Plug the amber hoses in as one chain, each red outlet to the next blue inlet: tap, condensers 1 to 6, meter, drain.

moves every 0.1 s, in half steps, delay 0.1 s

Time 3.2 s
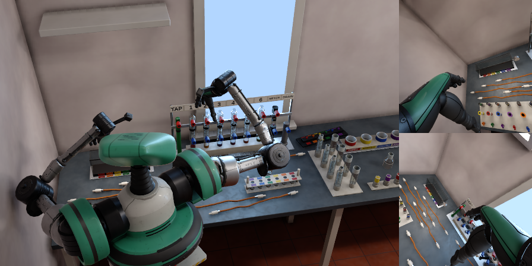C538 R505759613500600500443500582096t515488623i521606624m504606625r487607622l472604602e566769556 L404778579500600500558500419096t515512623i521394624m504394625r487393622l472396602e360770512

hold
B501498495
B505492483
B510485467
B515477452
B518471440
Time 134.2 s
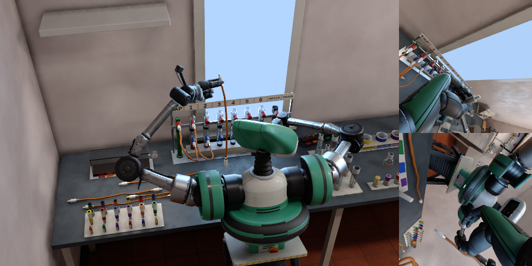C538 R554819627405514474527500404037t515521624i524572626m506573625r490540566l479539560e657793615 L517738638593495536527445421009t513470625i525447626m506446625r490457556l478458551e433777550

hold
hold
hold
hold
hold
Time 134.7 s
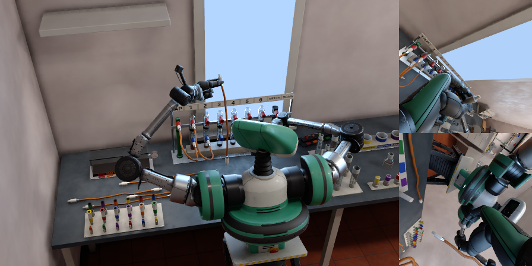C538 R554819627405514474527500404037t515521624i524572626m506573625r490540566l479539560e657793615 L517738638593495536527445421009t513470625i525447626m506446625r490457556l478458551e433777550

hold
hold
hold
hold
hold
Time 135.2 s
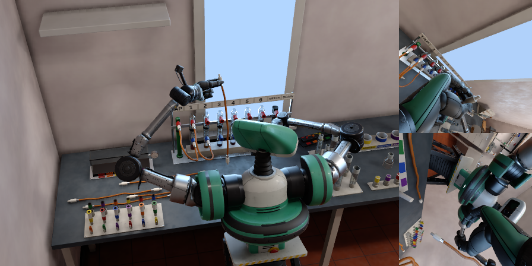C538 R554819627405514474527500404037t515521624i524572626m506573625r490540566l479539560e657793615 L517738638593495536527445421009t513470625i525447626m506446625r490457556l478458551e433777550

hold
hold
hold
hold
hold
R490504498498500499500
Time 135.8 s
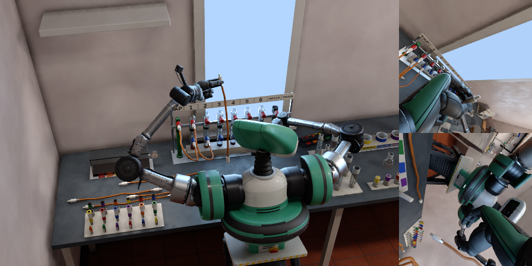C538 R554819627405514474527500404037t515521624i524572626m506573625r490540566l479539560e657793615 L517738638593495536527445421009t513470625i525447626m506446625r490457556l478458551e433777550

R477512498496500498500
R459524499495500498500
R444532499495502496500
R437534499495502496500e451508531
R441530496493502495500
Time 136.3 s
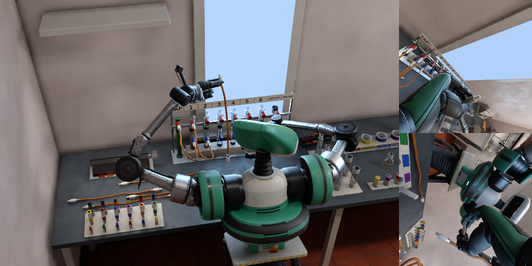C538 R544824627405516474526496404037t515521624i524572626m506573625r490540566l479539560e648795621 L517738638593495536527445421009t513470625i525447626m506446625r490457556l478458551e433777550

R450522493
R459514493
R466508492500500500500
R471504492
R479502493
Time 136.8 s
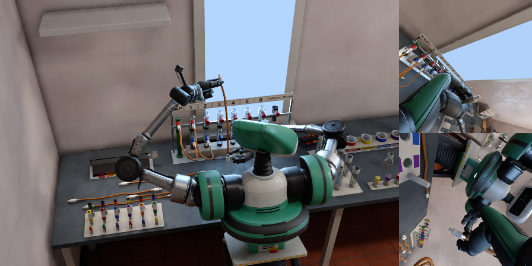C538 R533829626405517473526493404037t515521624i524572626m506573625r490540566l479539560e640797625 L517738638593495536527445421009t513470625i525447626m506446625r490457556l478458551e433777550

R486502496
hold
hold
R501500498
R501500498
Rt500503500i500496500m500498500
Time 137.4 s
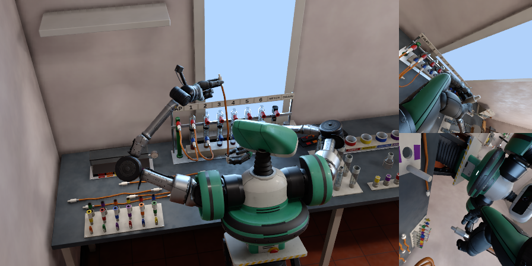C538 R530829625405517474526493404037t515521624i524572626m506573625r490540566l479539560e639797626 L517738638593495536527445421009t513470625i525447626m506446625r490457556l478458551e433777550

R502500501499500502500t500505500i500494500m500495500
R502500501498500504500t500505500i500494500
R501500503498502505500t500504500i500494500m500495500
Rt500504500i500494500m500495500
R500500500499500502500t500504500i500494500m500495500
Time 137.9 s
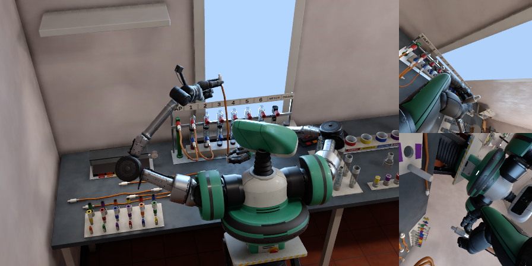C538 R530829625404514474525492403022t515527624i524563626m506566625r490540566l479539560e639799625 L517738638593495536527445421009t513470625i525447626m506446625r490457556l478458551e433777550

Rt500504500i500494500m500495500
Rt500504500i500494500m500495500
Rt500504500i500493499m500495500
Rt499500500i500498499m500495500
Rm500495500
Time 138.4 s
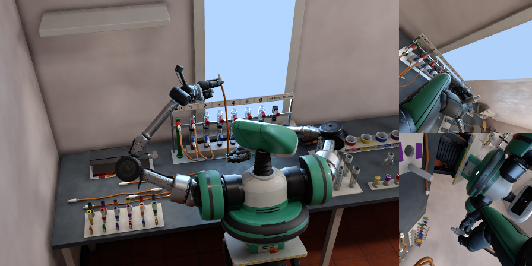C538 R530829625404513474525492404012t515530625i524556626m506558625r490540566l479539560e639799625 L517738638593495536527445421009t513470625i525447626m506446625r490457556l478458551e433777550

Rm500495500
Rt501504500i499499500m500500499
Rt501511497i499496499m500498498r500500499l500500499
Rt501513497i499495499m500497498r500500497l500500497
Ri499494498m500495498l501500497
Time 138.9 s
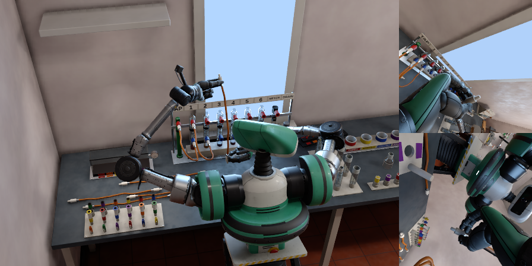C538 R530829625404513474525492404009t515533624i524556626m506556625r490540564l479539559e639799625 L517738638593495536527445421009t513470625i525447626m506446625r490457556l478458551e433777550

Rt501512496i498493497m499494497r500500497
Rt501514496i498492497m499493497r500500497l501501497
R503502499503500499500t501514495 L500502496499498502500
R504508495507496499500t502515495i499492497m500493497r500500497l500500498 L499508488496494500500
R509514489516492498500r500501497l500500498 L496516479491490500500
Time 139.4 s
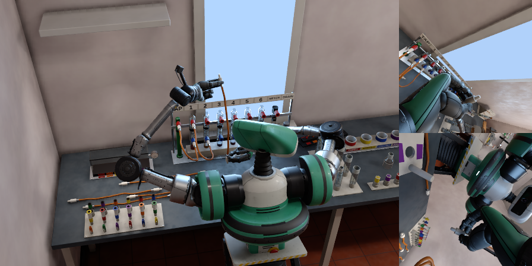C538 R531830625405514473526494404007t515533624i524555625m506556625r490540560l479540554e639799625 L517739637593496538529444422009t513470625i525447626m506446625r490457556l478458551e433778549

R514522482526490496500e503480499 L495526467484486502500
R518528479533488495500e506470496 L494532458479482504500
R520530480534486493500r500501498l500501498 L493536457476480505500
R519528482534484493500 L494538460476480505500
R518526484534484491500 L493540466475480507500
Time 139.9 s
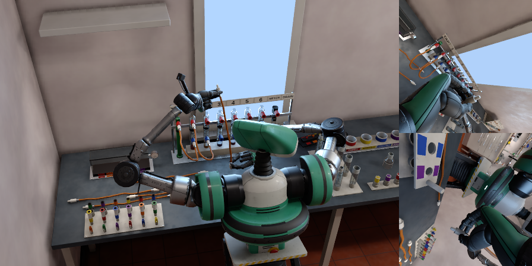C538 R535838620409527468537518409007t515533624i524555625m506555625r490541557l479541552e640793625 L515749628585506552542432439009t513470625i525447626m506446625r490457556l478458551e432778544

R516524488536486492500t500514496r499501499l500501499 L494540469474482508500
R513522490536486492500 L494544473474484508500
R511518494534486491500 L494546478474484510500
R510516498534486491500 L495548482473484512500
R507514503536486492500 L495548487473486512500
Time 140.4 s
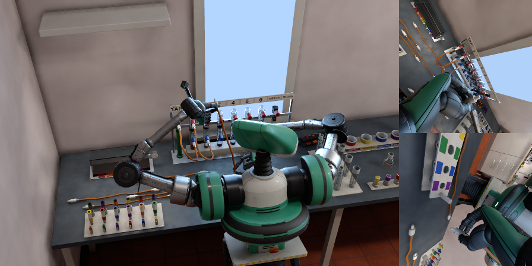C538 R539844618416544468550542424007t515533624i524555625m506555625r490542556l478542551e640786624 L513761622575526561555425464009t513470625i525447626m506446625r490457556l478458551e433776544

R505512509536486492500e481462498 L494552493473488512500
R503510512534486491500 L494554499470488513500
R501510518534486491500 L496556505469488515500
R498508523534486491500 L495556511471490516500
R497506527534486493500 L496558518471492516500
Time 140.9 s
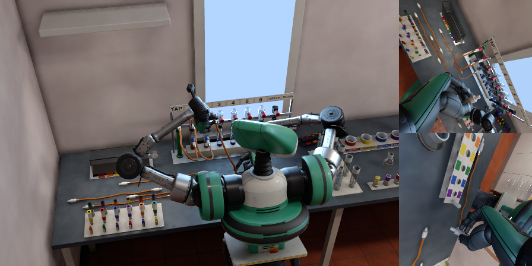C538 R540848622424559474562558448007t515533624i524555625m506555625r490542556l478542551e635777623 L511777622564550558567427489009t513470625i525447626m506446625r490457556l478458551e436772551

R493504532536486494500 L497560523470494518500
R490502537536486494500 L496562529470496518500
R488500543534486493500 L498564534470498519500e525478548
R485500548534486493500 L499568541470498519500e531476553
R481500553536486492500 L501570546470502519500e536482562
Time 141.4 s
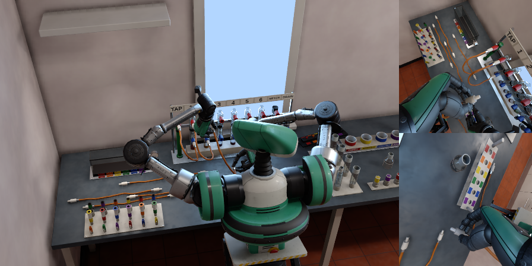C538 R537849633430570485571566476007t514533624i524555625m506556625r490542556l478542551e628770623 L510795630552574543579439510009t514470625i525447626m506446625r490457556l478458551e442767563

R478498556536486492500t501516495i498492497m499492496r500501500 L503574554470504519500e539490570
R473494560536484494500 L502578560470506519500e546496575
R471492566534484493500t502518494i498492497m499491496 L504578565471508520500
R472494569529486493500t503520493i498491496m499490495e451488498 L505572568473510517500
R474496569519490495500t503514494i498494498m500494497 L501554572477508512500
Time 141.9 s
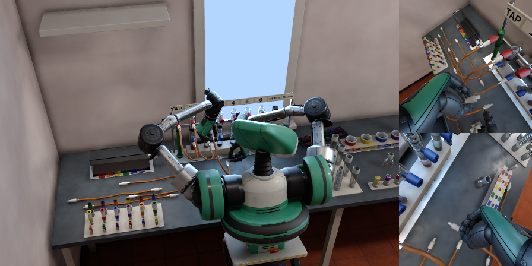C538 R531848650437577498577563507000t515543622i523550623m505550623r490543556l478542551e615766623 L510815645539590517589458519009t513470625i525447626m506446625r490457556l478458551e455766583

R476496568510492498500i498494498 L494534574482506507500
R482498566499496497500t500496503i501501502m501501503r500497510l501497509 L489514574488502503500
R488498558495500498500t500497503i501500501e475540517 L490502568494500499500
R491500540494500499500t500499502e485534513 L492498549496500498500
R497500523t500501500m500499500e494522508 L494496528
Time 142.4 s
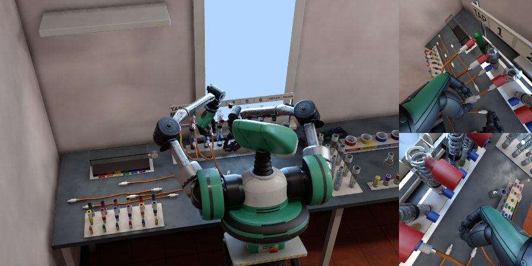C538 R527848666438579496578562510000t515540624i524551625m506551626r490540565l479539559e608773626 L508820662537593505590463522009t513470625i525447626m506446625r490457556l478458551e467770595

R499500508t501509497i499495498m499495497r500500499l500501499 L497496512
Rt502515494i498492497m499492496r500500497l501500497 L499498502
Rt500505498i499497499m500497498l501501497
R500500500500500500500t500501500i499499500m500499500r500500497l501500497 L500500500500500500500
R501500498t500501500i499500500m500501500 L501500498
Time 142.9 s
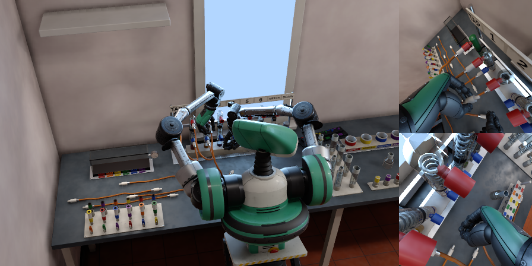C538 R526848667438579496578562510000t515542624i524550625m506550625r490540562l479539556e608774627 L508820664537593505590463522009t513470625i525447626m506446625r490457556l478458551e468770596

R501500494t500494501i501507501m500508501r500500501l500500501 L501500494
R504498486t500484501i502517502m501518501l500500502 L502498486
R506498476t500480500i500520500m500521500r500500502 L504498476
R507498468i499515499r500500502l500500502 L507498468
R508498462r500500502 L508498462
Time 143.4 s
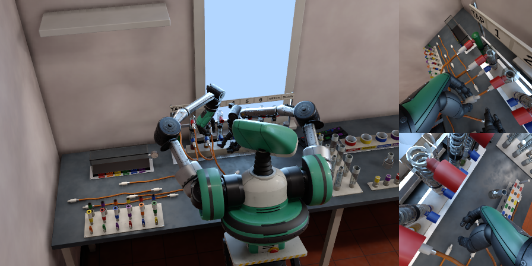C538 R527848662438579496578562510032t515523624i524570626m506571625r490540564l479539558e610773626 L509820659537593505590463521009t513470625i525447626m506446625r490457556l478458551e465770594

R509498460m500502500r500500502l500500502 L509498460
R505498463 L507498464
R505500469 L507498470
R504500480 L503500479
R503500488 L501500487
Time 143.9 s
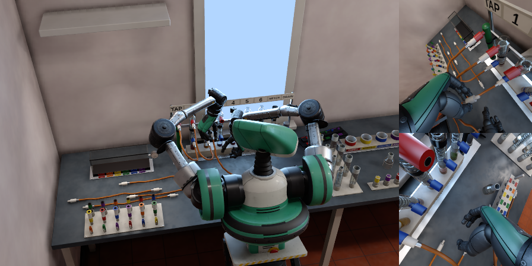C538 R529848654438579496578562510037t515521624i523573625m506573625r490540566l479539560e614770625 L510820651537593505590463522009t514470625i525447626m506446625r490457556l478458551e461769590

hold
L501498498
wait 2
R505496493 L501496498
R509490484 L501492498
R518482475 L501484498e504486495
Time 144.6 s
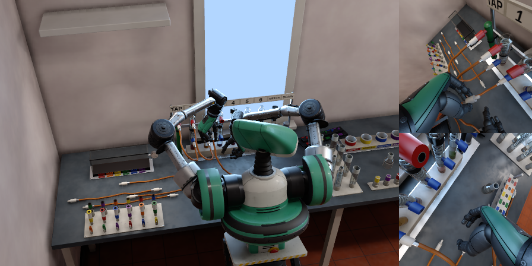C538 R529848652438579496578562510037t515521624i523573625m506573625r490540566l479539560e615769625 L510820650537593505590463522009t514470625i525447626m506446625r490457556l478458551e461769590

R523478467 L501478498501500498500e504480491
R527474464493502501500 L502472496503502497500e504474486
R527474464486506502500 L502470495506502496500e497480483
R524474471479510504500 L500464496509504495500e491484481
R520478478472512505500 L501460494510504491500
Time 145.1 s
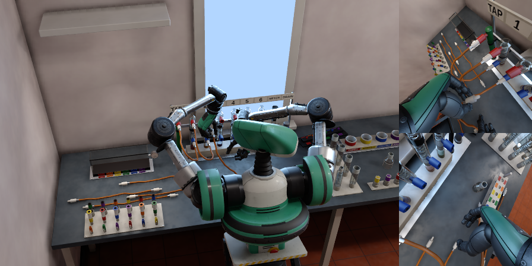C538 R536842644437577493577563503037t515521624i523573625m506573625r490540566l479539560e624766622 L511813649539592508590460519009t514470625i525447626m506446625r490457556l478458551e460764586

R517480486466514507500 L501454492513506490500
R518482488464516508500 L501452492516506489500
R518482488464516508500 L501446492518506488500
R516482488464516508500e526518501 L502442490519506487500
R514484489464516508500e522518501 L503436488522508484500
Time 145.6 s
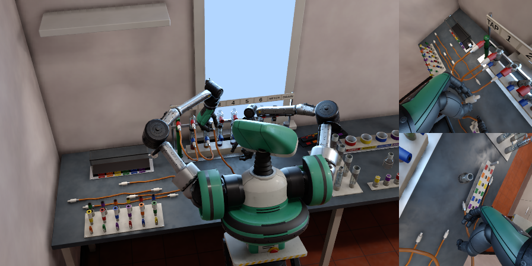C538 R540836640430569480571565473037t515521624i523573625m506573625r490540566l479539560e631772623 L511800648548586518586450508009t514470625i525447626m506446625r490457556l478458551e454762579

R515484487464516508500 L504434486525510483500
R516486489464516508500 L503438488528510482500
R516484489464514508500 L503438488529510480500
R516484489464516508500 L504438486529512478500
R515484487464516508500 L504438486531512479500
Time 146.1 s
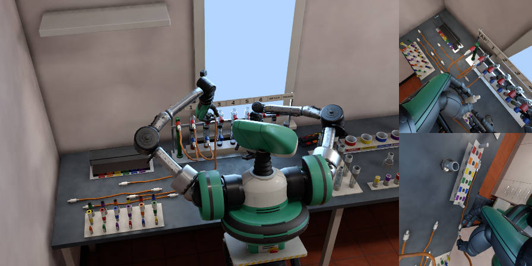C538 R544832636422555470561556444037t515521624i523573625m506573625r490540566l479539560e637778623 L513783645564570532576436487009t513470625i525447626m506446625r490457556l478458551e446764569

R515486487464516508500 L503440488531512479500
R516486489466516509500 L505442489532512477500
R516486489466516509500 L505442489532512477500
R515486487464516508500e526518492 L505442489531512479500
R515486487464516508500 L505440489531510479500
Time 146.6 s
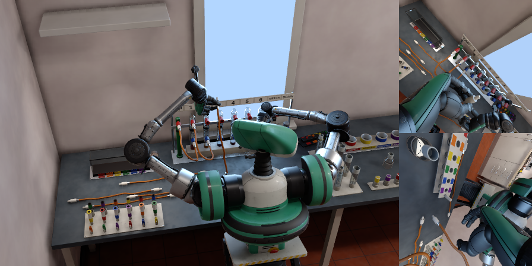C538 R547827633413538467547538420037t515521624i523573625m506573625r490540566l479539560e644785621 L514767642579545541560430460009t513470625i525447626m506446625r490457556l478458551e439770560

R515484487464516508500 L505442489529510478500
R517484486464514508500 L505446489529510480500
R518480484466514509500 L504450491528510482500
R519478482468514508500 L503454493525510483500
R519478482472512505500 L503456493522510484500
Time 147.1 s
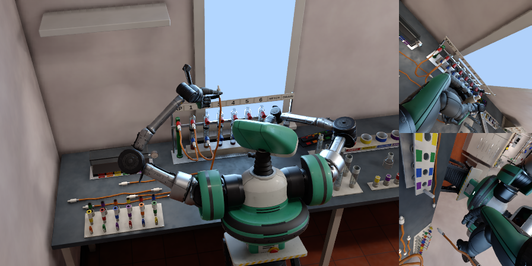C538 R551822630407521471532512406037t515521624i523573625m506573625r490540566l479539560e653790618 L516751640589519542543435438009t513470625i525447626m506446625r490457556l478458551e435775554

R515482487479508504500 L503462493520508485500
R510490491488506503500 L503468493518506488500
R504496495 L504472495516506489500
L502476496513504490500
L501480498510504493500
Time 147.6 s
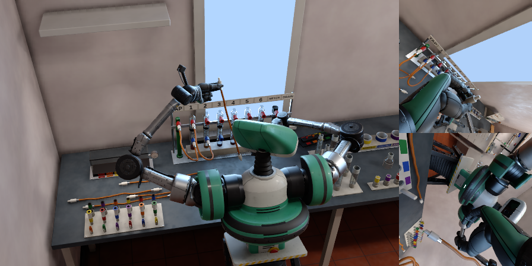C538 R554819627405515474526501404037t515521624i523573625m506573625r490540566l479539560e657792615 L517742638593501538531442425009t513470625i525447626m506446625r490457556l478458551e433778552

L501484498507502494500
L503488499506502496500
L503494499503502497500
L501496498
L499498497501500498500
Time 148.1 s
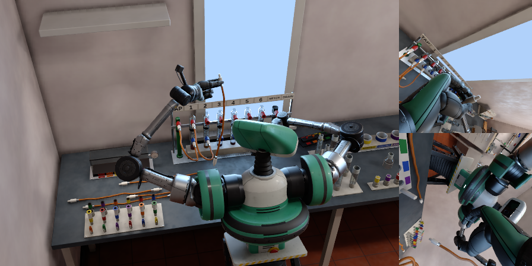C538 R554819627405515474527501404037t515521624i523573625m506573625r490540566l479539560e656792615 L517739638593496536528445421009t513470625i525447626m506446625r490457556l478458551e433779551

hold
L500500500
hold
hold
hold
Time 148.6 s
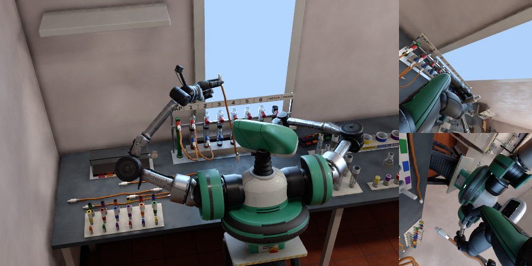C538 R554819627405515474527501404037t515521624i523573625m506573625r490540566l479539560e656792615 L517739638593495536528445421009t513470625i525447626m506446625r490457556l478458551e433779551

hold
hold
hold
hold
hold
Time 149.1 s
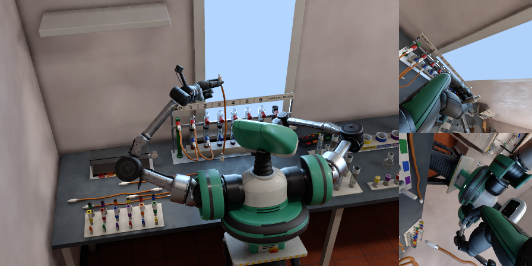C538 R554819627405515474527501404037t515521624i523573625m506573625r490540566l479539560e656792615 L517739638593495536528445421009t513470625i525447626m506446625r490457556l478458551e433779551

hold
hold
hold
hold
hold
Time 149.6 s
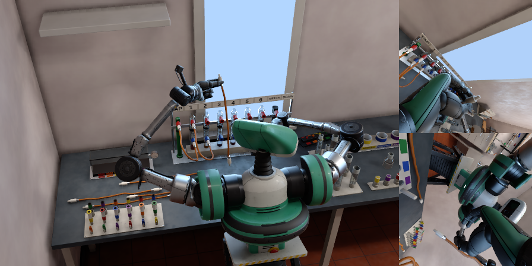C538 R554819627405515474527501404037t515521624i523573625m506573625r490540566l479539560e656792615 L517739638593495536528445421009t513470625i525447626m506446625r490457556l478458551e433779551

hold
hold
hold
hold
hold
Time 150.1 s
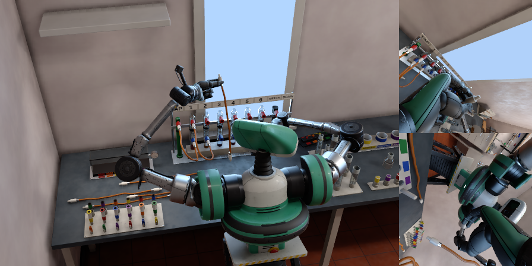C538 R554819627405515474527501404037t515521624i523573625m506573625r490540566l479539560e656792615 L517739638593495536528445421009t513470625i525447626m506446625r490457556l478458551e433779551

hold
hold
hold
hold
hold
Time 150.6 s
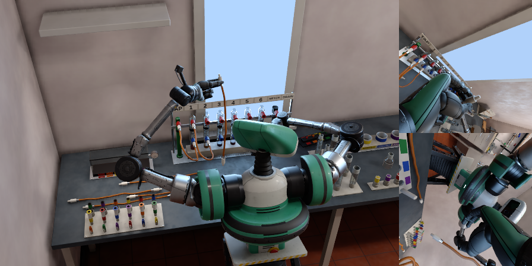C538 R554819627405515474527501404037t515521624i523573625m506573625r490540566l479539560e656792615 L517739638593495536528445421009t513470625i525447626m506446625r490457556l478458551e433779551

hold
hold
hold
hold
hold
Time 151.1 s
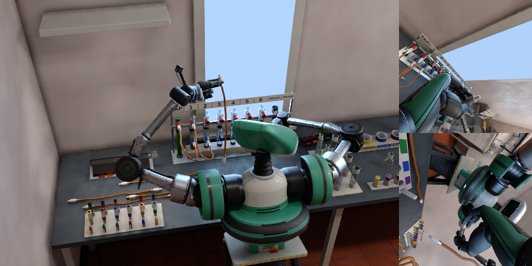C538 R554819627405515474527501404037t515521624i523573625m506573625r490540566l479539560e656792615 L517739638593495536528445421009t513470625i525447626m506446625r490457556l478458551e433779551

hold
hold
hold
hold
hold
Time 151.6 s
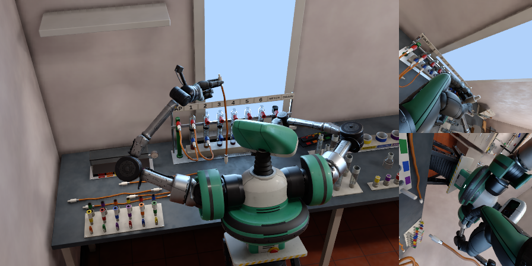C538 R554819627405515474527501404037t515521624i523573625m506573625r490540566l479539560e656792615 L517739638593495536528445421009t513470625i525447626m506446625r490457556l478458551e433779551

hold
hold
hold
hold
hold
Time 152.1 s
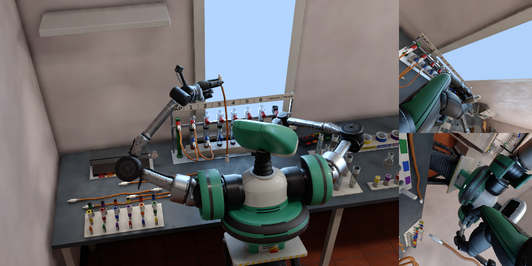C538 R554819627405515474527501404037t515521624i523573625m506573625r490540566l479539560e656792615 L517739638593495536528445421009t513470625i525447626m506446625r490457556l478458551e433779551

hold
hold
hold
R498500499498500499500
R489506500
R478512499498500499500
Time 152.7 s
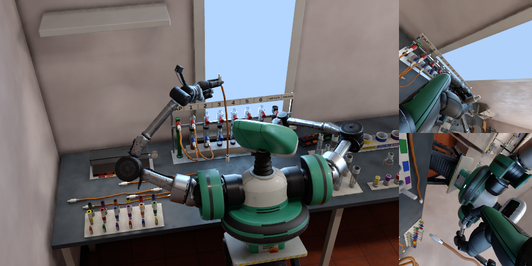C538 R554819627405515474527500404037t515521624i523573625m506573625r490540566l479539560e656792615 L517739638593495536528445421009t513470625i525447626m506446625r490457556l478458551e433779551

R459522499496502498500
R444530499495502498500e457506529
R436536500493502495500e449506532
R437532499495500496500 Le501494494
R447524496497500497500
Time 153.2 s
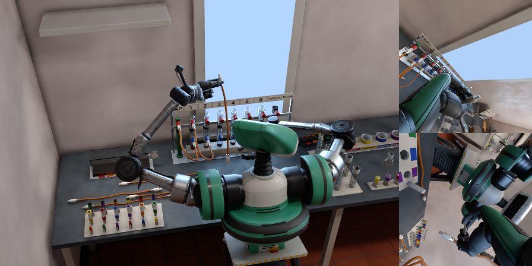C538 R541826627405516474526495404037t515521624i523573625m506573625r490540566l479539560e645794623 L517739638593495536528445421009t513470625i525447626m506446625r490457556l478458551e433778551

R459514495
R468508493
R473504492
R481502494
R487502494
